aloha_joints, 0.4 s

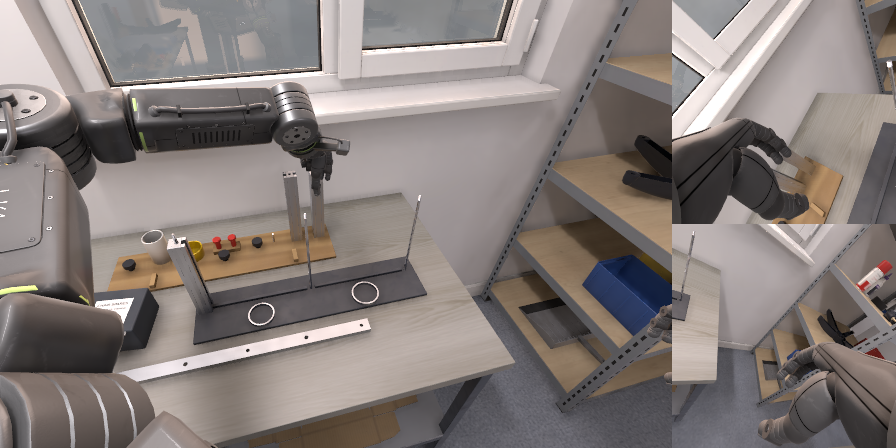R joints 125 56 -125 127 65 -58 74, 489 -187 300, 1 2 -100, 100 9 1, 46, tips 12 10 105, 20 69 106, 5 69 106, -8 34 56, -18 33 50. L joints 117 64 -120 101 68 -62 62, 570 360 296, -1 -1 -100, -95 -32 1, 43, tips 13 -12 105, 20 -67 106, 5 -67 105, -8 -34 55, -18 -32 50. Torso joints 739. Base. Head 32 41. Camera 125 45 667, 63 40 -66, 53 -85 0
[2.046, 1.125, -2.099, 1.768, 1.193, -1.082, 1.085, 0.53, 0.013, -0.012, 0.105, 0.020, -0.067, 0.106, 0.005, -0.067, 0.105, -0.008, -0.034, 0.055, -0.018, -0.032, 0.050, 2.183, 0.980, -2.185, 2.214, 1.141, -1.014, 1.287, 0.57, 0.012, 0.010, 0.105, 0.020, 0.069, 0.106, 0.005, 0.069, 0.106, -0.008, 0.034, 0.056, -0.018, 0.033, 0.050, 0.739, 0.000, 0.000, 0.000, 0.560, 0.723]

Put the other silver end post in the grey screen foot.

[1.859, 0.846, -2.071, 1.158, 1.274, -1.051, 1.131, 0.53, 0.013, -0.012, 0.105, 0.019, -0.067, 0.106, 0.005, -0.067, 0.105, -0.008, -0.034, 0.055, -0.017, -0.032, 0.050, 2.183, 0.981, -2.186, 2.214, 1.141, -1.013, 1.287, 0.58, 0.012, 0.009, 0.105, 0.020, 0.070, 0.106, 0.005, 0.069, 0.106, -0.008, 0.034, 0.056, -0.018, 0.033, 0.050, 0.740, 0.000, 0.000, 0.000, 0.560, 0.723]
